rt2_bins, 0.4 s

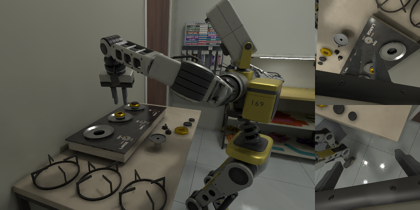R 275 -413 235, 28 38 -88, 81 -59 0, 110. L 331 473 316, 18 -24 -95, 81 59 0, 24. Base. Camera -187 874 517, 61 -73 -32, -77 -64 2

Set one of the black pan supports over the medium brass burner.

0 128 128 128 128 128 128 0 133 165 97 115 118 245 199 128 128 128
